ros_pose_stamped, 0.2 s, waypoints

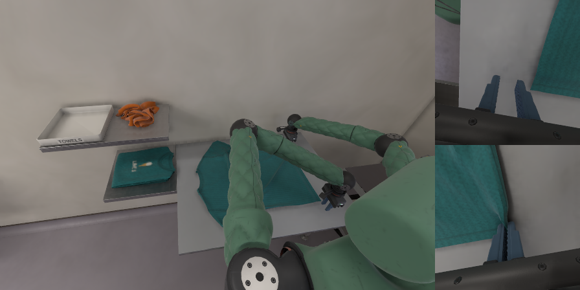R 962 -271 19, 0 0 -100, 100 4 0, 3. L 459 -285 51, 0 0 -100, 100 4 0, 26. Base. Camera -29 343 966, 73 -9 -67, -11 -99 2
right_pose: {position: {x: 0.9618, y: -0.2710, z: 0.0192}, orientation: {x: 0.693, y: 0.721, z: -0.002, w: 0.000}}
right_gripper: {position: 0.0033}
left_pose: {position: {x: 0.4592, y: -0.2852, z: 0.0511}, orientation: {x: -0.693, y: -0.721, z: -0.001, w: 0.001}}
left_gripper: {position: 0.0258}
base: {forward: 0.0000, left: 0.0000, turn_left: 0.000}

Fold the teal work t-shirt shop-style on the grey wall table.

right_pose: {position: {x: 0.9618, y: -0.2709, z: 0.0192}, orientation: {x: 0.693, y: 0.721, z: -0.002, w: 0.000}}
right_gripper: {position: 0.0015}
left_pose: {position: {x: 0.4684, y: -0.2690, z: 0.0632}, orientation: {x: -0.693, y: -0.720, z: -0.001, w: 0.001}}
left_gripper: {position: 0.0298}
